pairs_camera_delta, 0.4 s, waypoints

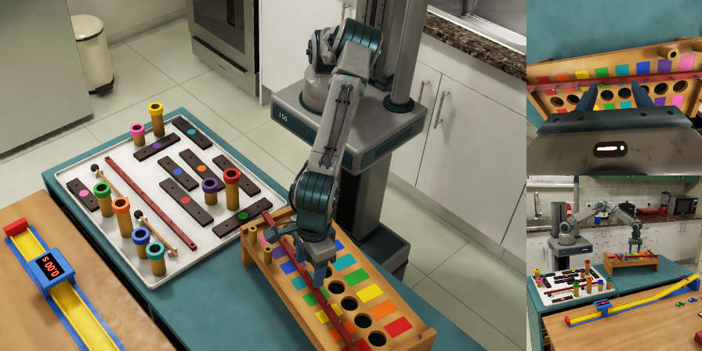R 96 195 1242, 0 73 69, -44 -62 65, 62. Base. Camera 1181, 0 -73 -68

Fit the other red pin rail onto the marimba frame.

position x=-51 y=-51 z=+16 rotation rx=-0.1 ry=-9.1 rz=-8.4 grip=-34 | base forward=+0 left=+0 turn_left=+0.0
